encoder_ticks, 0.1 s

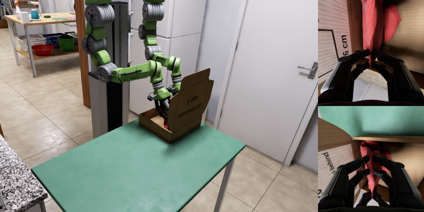R joints -15 -17 36 95 143 106 -20, 515 -101 113, 45 5 -89, -89 0 -45, 3, tips 19 -9 145, 18 9 145, -18 10 145, -18 -8 145. L joints -25 -31 70 63 19 -91 51, 516 38 106, 45 -5 -89, -89 0 -45, 2, tips 19 9 146, 18 -8 145, -18 -9 146, -18 8 145. Torso joints 829. Base. Camera 1174 -947 747, -57 67 -48, 73 68 7
1883,1850,2461,3130,3676,3250,1819,3,19,-9,145,18,9,145,-18,10,145,-18,-8,145,1769,1696,2842,2768,2261,1013,2626,2,19,9,146,18,-8,145,-18,-9,146,-18,8,145,829,0,0,2048

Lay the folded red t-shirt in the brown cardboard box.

1881,1836,2457,3136,3679,3250,1823,0,19,3,139,18,-10,136,-18,-9,135,-18,9,135,1766,1685,2844,2768,2271,1004,2627,0,19,-4,139,18,11,136,-18,11,135,-18,-11,135,829,0,0,2048
